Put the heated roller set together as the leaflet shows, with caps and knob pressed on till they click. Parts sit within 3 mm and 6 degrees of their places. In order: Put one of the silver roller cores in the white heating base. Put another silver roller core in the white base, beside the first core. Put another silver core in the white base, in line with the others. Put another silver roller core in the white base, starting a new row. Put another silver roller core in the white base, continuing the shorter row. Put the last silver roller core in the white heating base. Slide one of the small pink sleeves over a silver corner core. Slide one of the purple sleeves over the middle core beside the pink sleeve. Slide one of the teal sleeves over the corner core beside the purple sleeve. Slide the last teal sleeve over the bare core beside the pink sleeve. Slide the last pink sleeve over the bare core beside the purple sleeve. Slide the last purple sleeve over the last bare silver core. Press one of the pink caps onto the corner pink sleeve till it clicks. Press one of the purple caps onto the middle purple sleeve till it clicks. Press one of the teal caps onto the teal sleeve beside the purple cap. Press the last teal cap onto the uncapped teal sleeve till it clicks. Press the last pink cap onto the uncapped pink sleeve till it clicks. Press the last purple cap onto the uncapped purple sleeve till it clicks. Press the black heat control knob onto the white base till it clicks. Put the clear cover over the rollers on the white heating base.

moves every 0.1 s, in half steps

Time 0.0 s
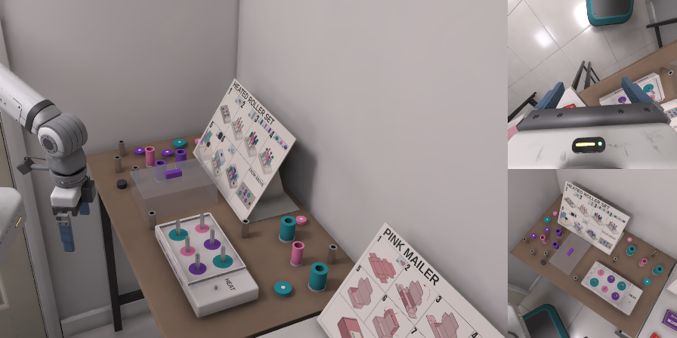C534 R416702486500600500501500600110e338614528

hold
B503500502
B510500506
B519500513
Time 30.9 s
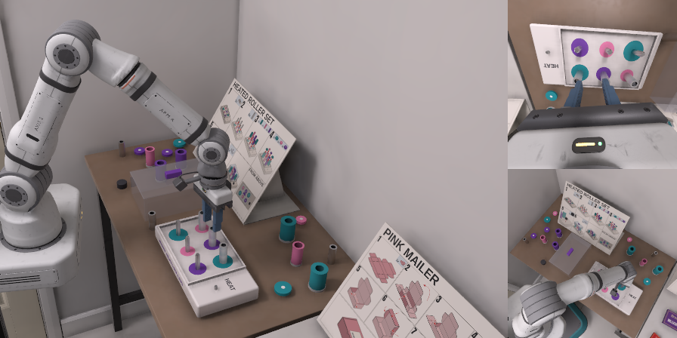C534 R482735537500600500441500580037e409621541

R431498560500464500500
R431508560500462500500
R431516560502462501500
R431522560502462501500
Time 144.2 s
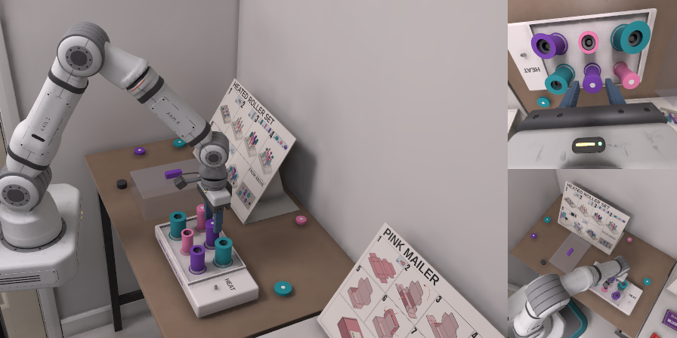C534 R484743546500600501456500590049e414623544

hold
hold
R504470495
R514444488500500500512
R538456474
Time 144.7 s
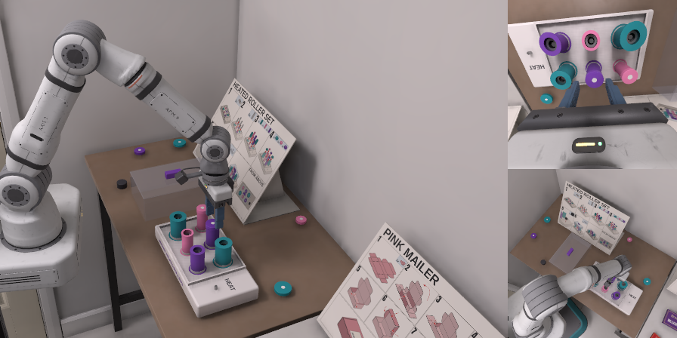C534 R485737544500600501456500590049e411622544

R562490459500498500500
R579524450
R582544447500498500500
R580556446498498499500
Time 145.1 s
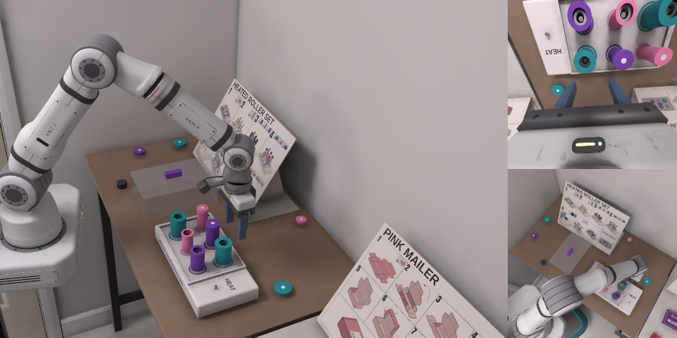C534 R501739535500600501455499589061e424629539

R580564446498496499500
R580566448
R579564450
R578564449500498500500
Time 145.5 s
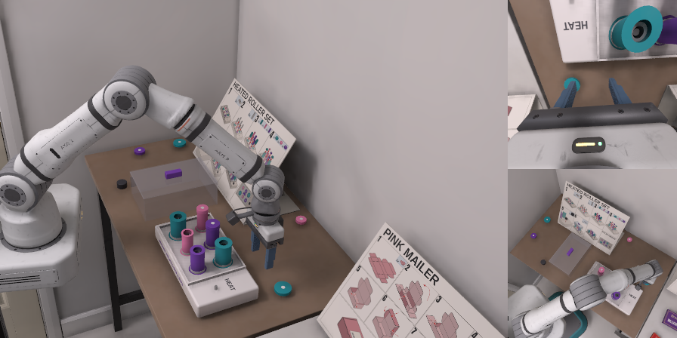C534 R519753523500600500453499588061e441645533

R572560452
R554544463500498497500
R531526479
R513512493
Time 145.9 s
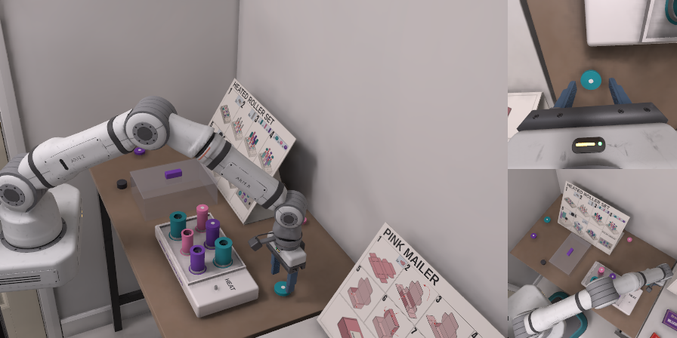C534 R530763516500600501452499588061e451659529

hold
hold
hold
hold
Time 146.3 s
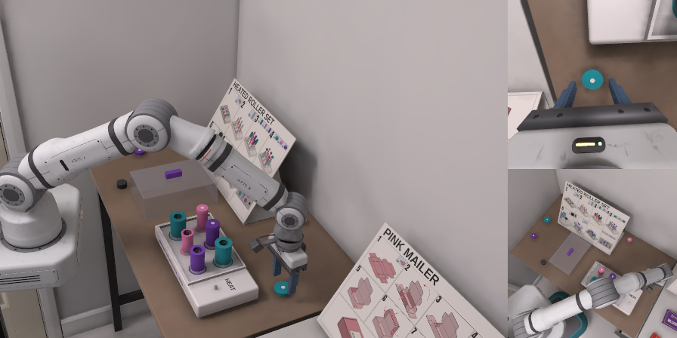C534 R531764515500600500452500588061e451659529

hold
R498512499
R497522500
R497524500
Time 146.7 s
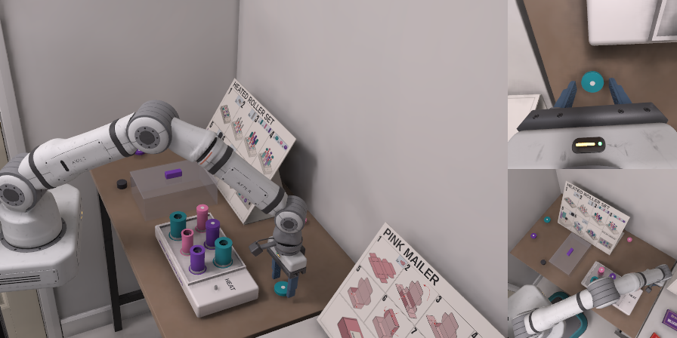C534 R531767515500600500452500588061e452660529

R500516500
R500508500
hold
hold
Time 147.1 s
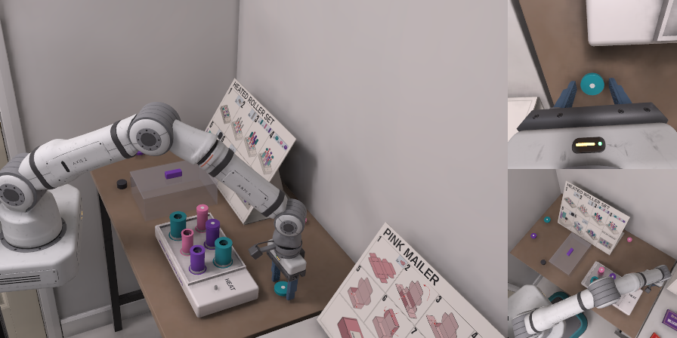C534 R531769515500600500452500588061e452661528

R500498500499500502460
R500500500499500502460
R500500500500500500460
hold
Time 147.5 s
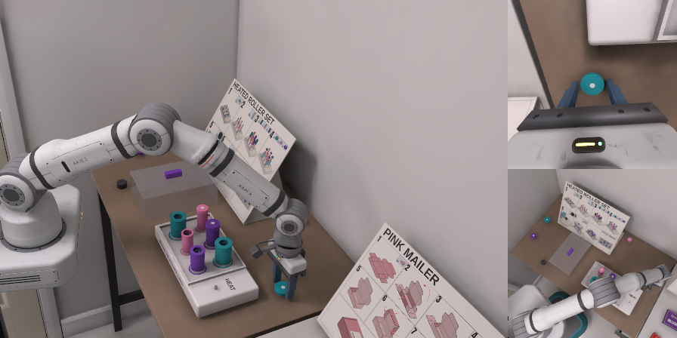C534 R531769515500600500452500588048e453662529

R498498499500500500460
R500500500500500500460
R500500500500500500490
R500500500500500500490
R499500502500500500490
hold
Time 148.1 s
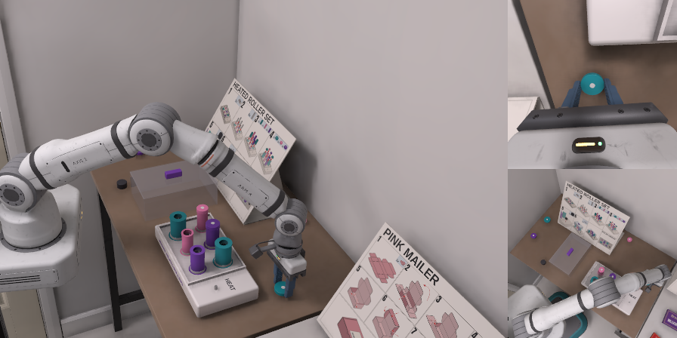C534 R531768515500600500452500588042e452661529

hold
hold
hold
R494464501
R486426505
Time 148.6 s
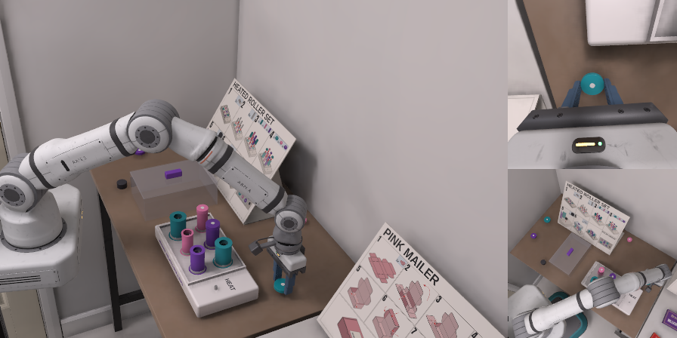C534 R530763516500600500452500588042e451660529

R466408512
R447412520500502500500
R429422526
R417432529502504501500
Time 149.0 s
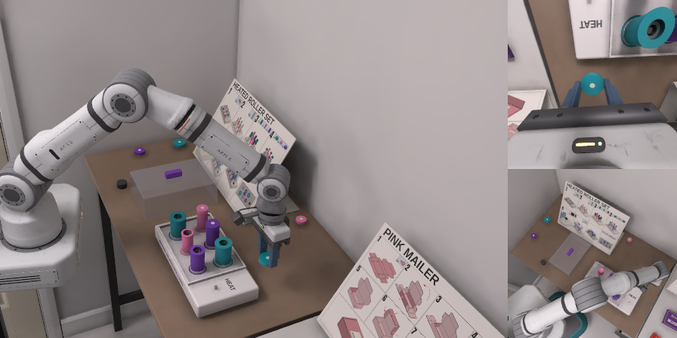C534 R517745520501600500453500588042e439643532

R410444534
R408454535500504503500
R408466535
R414480532500502500500
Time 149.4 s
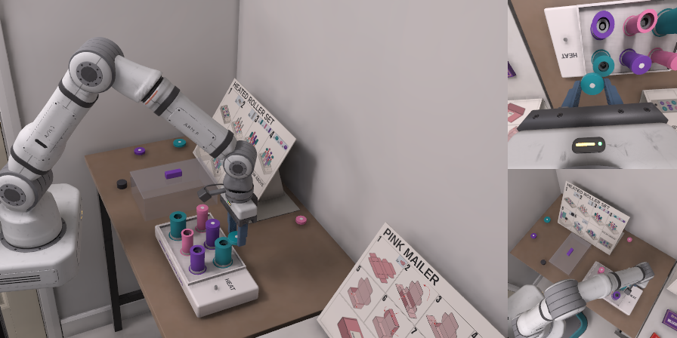C534 R498736527500600500455500589042e422628536

R441500520500502500500
R473514509
R495516504
R499510502
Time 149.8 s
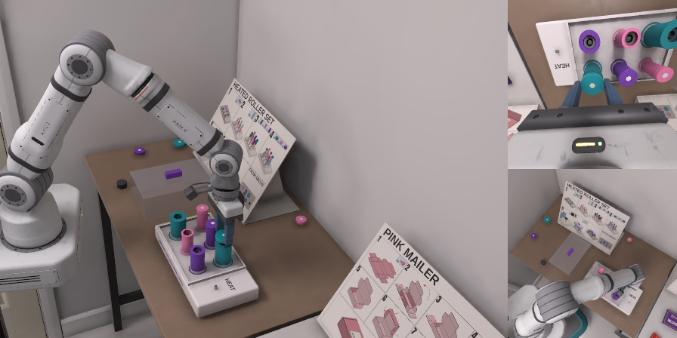C534 R492739529500600500456500590042e417625538

hold
hold
hold
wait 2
R500508500
